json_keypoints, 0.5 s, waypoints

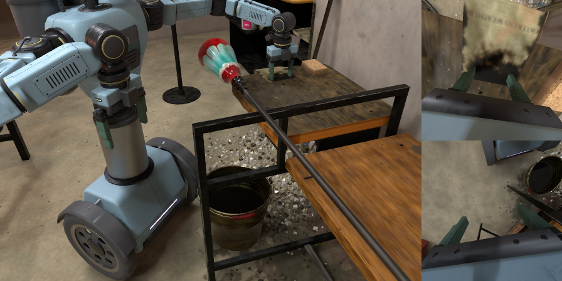R 330 -268 800, 0 0 -100, 0 100 0, 110. L 421 519 633, 0 0 -100, 69 72 0, 70. Camera 872 -758 1230, -44 70 -56, 86 50 -6
{"right": {"points": [329.9, -267.8, 919.6, 330.0, -332.8, 799.6, 329.9, -202.8, 799.6]}, "left": {"points": [421.1, 518.7, 752.9, 452.1, 551.3, 632.9, 390.1, 486.2, 632.9]}}

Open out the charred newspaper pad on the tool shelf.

{"right": {"points": [330.3, -267.7, 919.5, 330.3, -332.7, 799.5, 330.2, -202.7, 799.5]}, "left": {"points": [486.8, 454.6, 749.9, 517.6, 486.9, 629.7, 455.4, 421.8, 630.1]}}
